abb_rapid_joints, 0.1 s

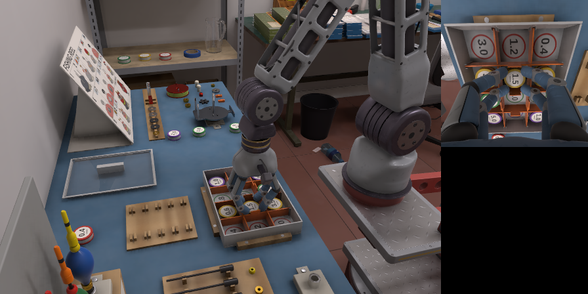R joints -7 11 134 2 34 5, 686 53 35, 2 3 -100, 100 0 2, 21, tips 18 -18 146, 18 19 147, -18 19 147, -18 -18 146. Torso joints 262. Camera 903 634 583, -20 -82 -54, -97 24 0
MoveAbsJ [-7.2,10.8,134.2,2.5,33.9,5.2], vmax, fine, tool0;
g_MoveTo 21.2;
Set_thumb [18.2,-18.5,146.1];
Set_index [18.4,18.7,146.6];
Set_middle [-18.4,18.8,146.5];
Set_ring [-18.4,-17.9,146.1];
Set_torso [261.6];

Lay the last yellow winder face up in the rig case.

MoveAbsJ [-6.6,8.8,133.5,1.6,36.7,5.2], vmax, fine, tool0;
g_MoveTo 27.8;
Set_thumb [18.2,-22.0,146.1];
Set_index [18.4,23.4,146.6];
Set_middle [-18.4,21.8,146.5];
Set_ring [-18.4,-21.9,146.1];
